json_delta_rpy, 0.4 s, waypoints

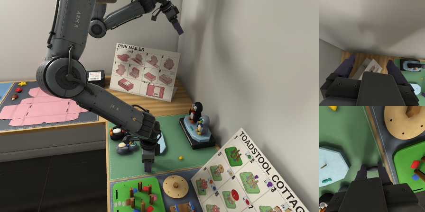R 176 -364 793, 0 0 -100, -13 -99 0, 34. L 410 252 1180, 56 0 -83, 0 -100 0, 94. Base. Camera 107 -920 1514, 15 79 -59, 99 -15 5

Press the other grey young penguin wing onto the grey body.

{"right": {"position": {"x": -0.8, "y": 0.5, "z": 11.0}, "rotation": {"roll": 0.0, "pitch": 0.0, "yaw": 0.2}, "grip": 0.01}}
